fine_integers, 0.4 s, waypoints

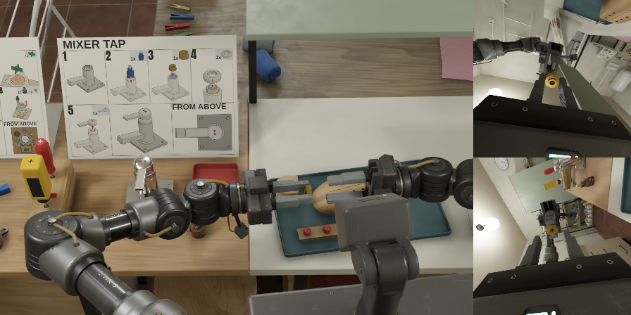R 471 -32 200, 0 100 0, -6 0 -100, 44. L 470 26 200, 0 -100 0, 100 0 -5, 26. Base. Camera -462 226 1409, 65 -5 -76, -10 -99 -3
47061,-3248,19972,-15734,456,454,4383,47023,2582,20050,11863,12509,-12488,2624,0,0,0

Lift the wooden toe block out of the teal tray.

47140,1268,20018,-15730,455,454,4383,47017,2574,20046,11872,12507,-12481,0,2,-1,-5
